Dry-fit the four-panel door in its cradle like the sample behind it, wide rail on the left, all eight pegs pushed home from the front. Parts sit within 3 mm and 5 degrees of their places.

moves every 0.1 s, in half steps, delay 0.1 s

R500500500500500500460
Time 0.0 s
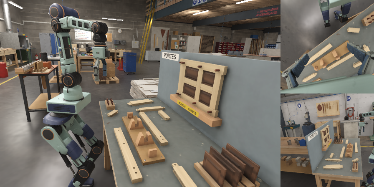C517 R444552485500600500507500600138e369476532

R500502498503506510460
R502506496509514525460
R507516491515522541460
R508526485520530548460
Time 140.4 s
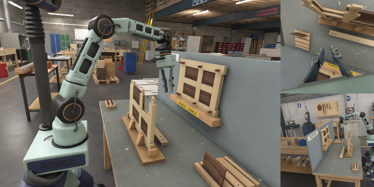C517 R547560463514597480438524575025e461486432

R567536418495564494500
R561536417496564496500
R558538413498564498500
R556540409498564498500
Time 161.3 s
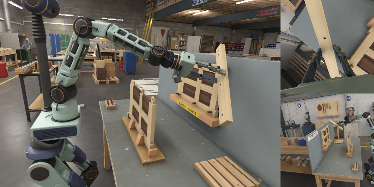C517 R586529425597522498483582555044e438484449

R502496520460474482500
R501504526462474480500
R499510524468476482500
R498512520476482487500
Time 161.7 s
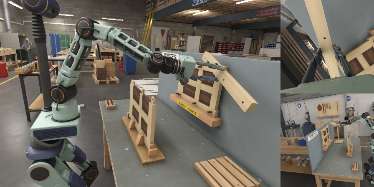C517 R587529430599510514487596525044e442487448

R499506512487492493500
hold
hold
hold
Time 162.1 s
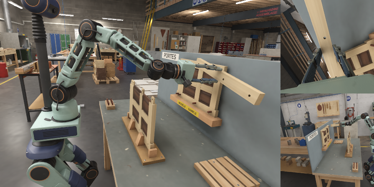C517 R586530432598507519490598516044e443487448

R500498500500498498500 B499501500
B495504500
B488509500
B482514500
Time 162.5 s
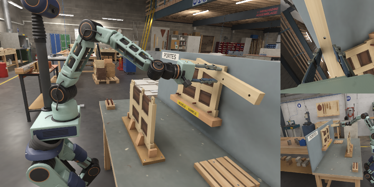C517 R585530433598506520490598516044e441487449

B477519500
B471524500
B467527499
B463530499
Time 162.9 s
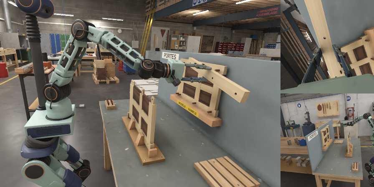C517 R572530438598506519490598516044e426487454

B460532500
B457535500
B455537500
B454537499
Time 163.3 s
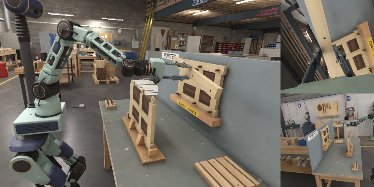C517 R550530446598506519491598516044e404487463

B455536499
B456536500
B456535500
B459533500
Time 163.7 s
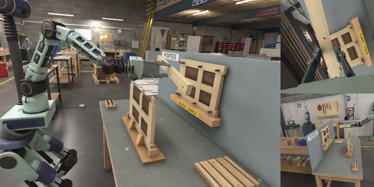C517 R527530455598506519490598516044e381487472

B463530499
R502502500 B467528499
B470524500
B475520500
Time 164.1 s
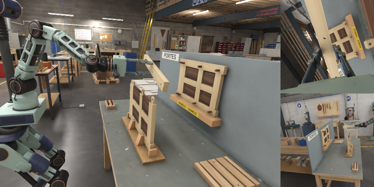C517 R507530462598506519491598516044e363487479

B481515500
B487510500
B493506500
hold
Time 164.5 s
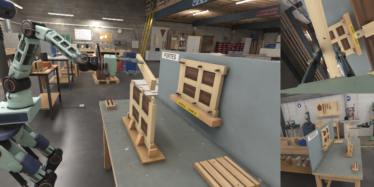C517 R498530466598506519491598516044e355487482

hold
hold
hold
hold
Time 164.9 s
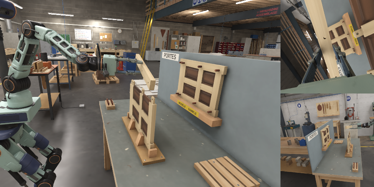C517 R498530466598506519491598516044e355487482

hold
R500512514489492493500
R497532528478484486500
R498564538478482486500
R497582543485486490500
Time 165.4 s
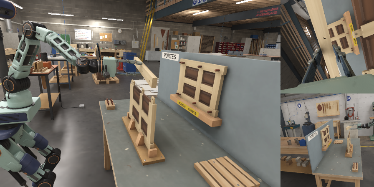C517 R497535470597502526496600505044e360491481

R498578532491492493500
R500560518
R498532504
hold
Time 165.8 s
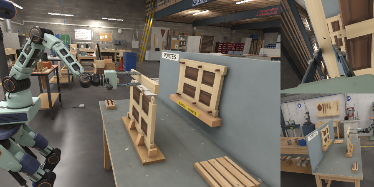C517 R497550475595500531500600500044e367495481

R498498500
R500498500
hold
hold
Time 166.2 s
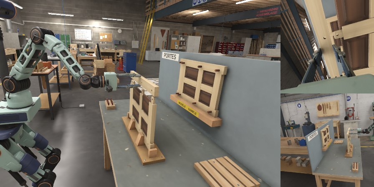C517 R497551475595500531500600500044e366495481

R498508502
R498518502500500500500
R498522502
R498516500
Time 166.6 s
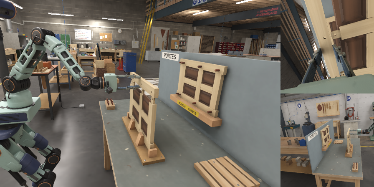C517 R497554476595500531500600500044e368496481

R500514500
R500514500
hold
R498502500
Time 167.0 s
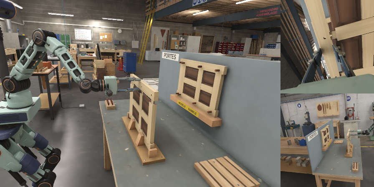C517 R497557476595500531500600500044e369498481

hold
hold
R500508500
R500520500
R500526500
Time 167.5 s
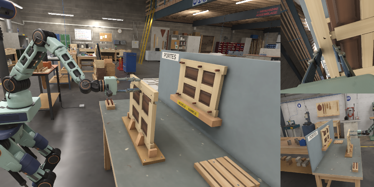C517 R496558476595500531500600500044e370499481

R500524500
R500514500
R500504500
hold
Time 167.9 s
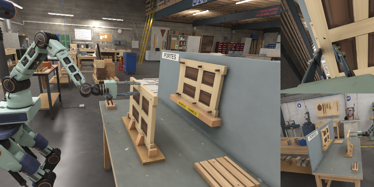C517 R496562476595500531500600500044e372500480

hold
R500502500500500502510
hold
hold
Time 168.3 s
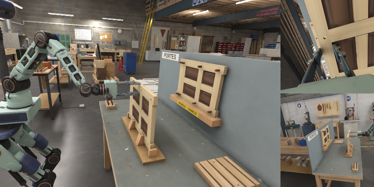C517 R496562476595501531499600500053e372500480

hold
R487500495500500500469
R465500490
R445510494501502506500
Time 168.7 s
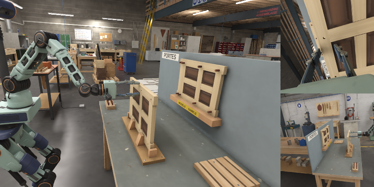C517 R493563475595501531499600500047e370499480

R435530511500506520500
R431552534500510536500
R430568554501512546500
R431574568501512548500
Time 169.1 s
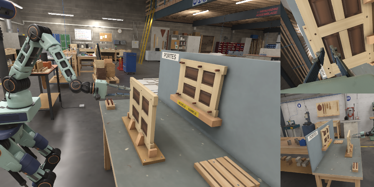C517 R478572480594523524476597501024e359489486

R434574578500514550500
R439570583502514550500
R442564589504514550500
R444560593504516550500
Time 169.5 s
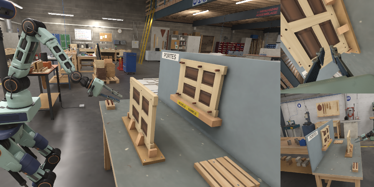C517 R464588498582556515443582506024e348483494

R449554598503516548500
R452548604503514546500
R454542606503514544500
R456538610505516542500
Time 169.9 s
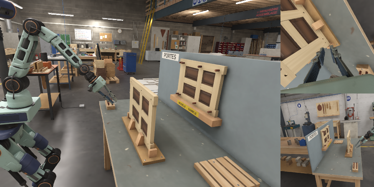C517 R453598520560580508420559515024e347483501

R461536613505516540500
R465530613504516538500
R465526617504516536500
R467522615502516534500
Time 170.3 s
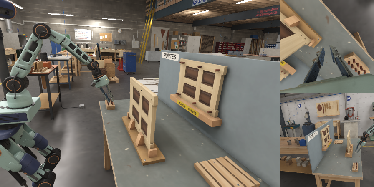C517 R445605545536593504410534527024e355489509

R469522616502516532500
R471522618504516532500
R475524614502516532500
R479528597501514528500
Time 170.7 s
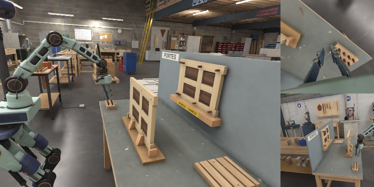C517 R438609570512599501409511539024e366500522

R486534572501512524500
R493526541500510516500
R498512516
R498500502502500500500
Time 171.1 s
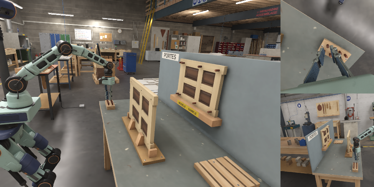C517 R435615581499600499411500545024e372511529

hold
hold
hold
hold
R502500500
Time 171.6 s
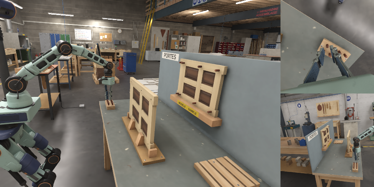C517 R435615581500600500411500545024e372510529

hold
R502502500
hold
hold
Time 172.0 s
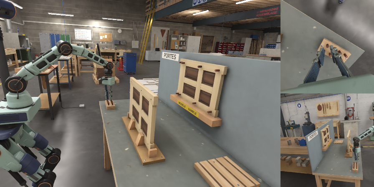C517 R435615581500600500411500545024e372511529

R498524500
R498548500
R498556502
R500544502
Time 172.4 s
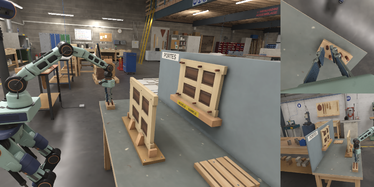C517 R435623581500600500411500545024e374514530

R500526500
hold
R500500498
R500500498500500500476
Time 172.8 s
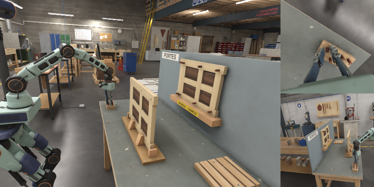C517 R435626581500600500411500545024e375515531

hold
hold
hold
hold
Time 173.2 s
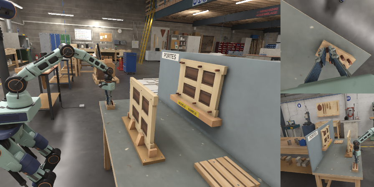C517 R435626581500600500411500545012e375515531

hold
R500496500
R498478500
R498460500
R500452500
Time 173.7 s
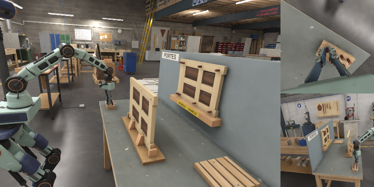C517 R435623581500600500411500545012e373513530

R500456500
R500472502
hold
hold
